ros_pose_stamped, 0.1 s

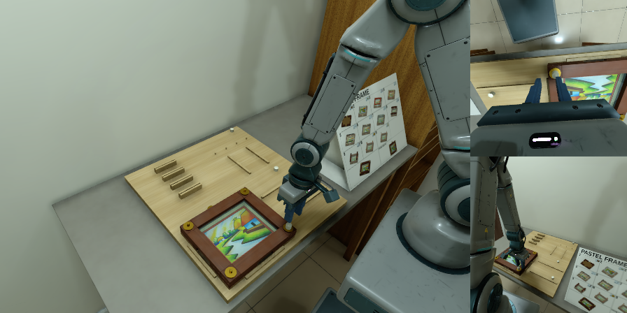R 360 90 101, 0 0 -100, 13 99 0, 29. Base. Camera 140 612 731, 49 -60 -63, -75 -66 4
pose: {position: {x: 0.3596, y: 0.0903, z: 0.1015}, orientation: {x: 0.064, y: 0.998, z: 0.002, w: 0.001}}
gripper: {position: 0.0290}
base: {forward: 0.0000, left: 0.0000, turn_left: 0.000}

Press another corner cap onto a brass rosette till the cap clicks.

pose: {position: {x: 0.3637, y: 0.0706, z: 0.1073}, orientation: {x: 0.065, y: 0.998, z: 0.002, w: 0.000}}
base: {forward: 0.0001, left: 0.0000, turn_left: 0.000}
